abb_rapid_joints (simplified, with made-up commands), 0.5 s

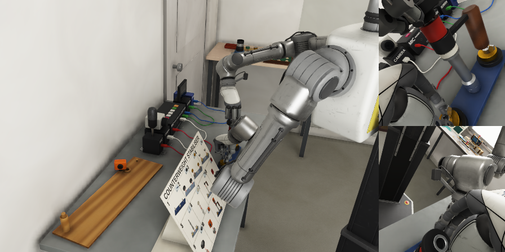R joints 68 31 -74 92 109 -75 -80, 519 -4 1012, 1 -1 -100, -84 55 -1, 43, tips 13 18 134, 25 78 135, 6 78 135, -11 44 68. L joints 15 24 -62 108 -9 -76 68, 486 62 871, 0 -1 -100, -100 6 0, 2, tips 16 -37 135, 20 -62 136, 7 -48 68, -11 -46 60. Torso joints 911. Base. Camera -338 1028 1703, 65 -59 -48, -66 -75 3
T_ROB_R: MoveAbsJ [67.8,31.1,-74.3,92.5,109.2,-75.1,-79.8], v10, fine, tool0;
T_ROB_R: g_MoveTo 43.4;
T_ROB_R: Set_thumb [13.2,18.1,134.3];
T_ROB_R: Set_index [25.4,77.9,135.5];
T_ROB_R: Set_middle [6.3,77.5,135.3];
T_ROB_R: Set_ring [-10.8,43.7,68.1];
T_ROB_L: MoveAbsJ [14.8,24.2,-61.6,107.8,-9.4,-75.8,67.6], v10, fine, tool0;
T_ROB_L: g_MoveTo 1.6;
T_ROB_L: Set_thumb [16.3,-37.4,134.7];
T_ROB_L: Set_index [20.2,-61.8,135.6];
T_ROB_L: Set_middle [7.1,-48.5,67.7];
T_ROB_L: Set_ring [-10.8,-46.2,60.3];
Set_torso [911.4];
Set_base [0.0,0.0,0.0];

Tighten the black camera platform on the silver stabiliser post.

T_ROB_R: MoveAbsJ [55.5,42.9,-74.3,115.4,65.2,-47.9,-2.8], v200, fine, tool0;
T_ROB_R: g_MoveTo 28.2;
T_ROB_R: Set_thumb [14.3,35.6,131.3];
T_ROB_R: Set_index [24.7,68.8,133.7];
T_ROB_R: Set_middle [6.8,68.6,133.3];
T_ROB_R: Set_ring [-10.7,44.7,62.2];
T_ROB_L: MoveAbsJ [14.4,24.1,-61.9,106.3,-10.3,-74.6,68.1], v20, fine, tool0;
T_ROB_L: g_MoveTo 0.0;
T_ROB_L: Set_thumb [19.3,-60.4,126.7];
T_ROB_L: Set_index [20.6,-43.0,127.6];
T_ROB_L: Set_middle [7.1,-48.4,67.7];
T_ROB_L: Set_ring [-10.8,-46.1,60.6];
Set_torso [910.0];
Set_base [0.0,-0.2,0.0];
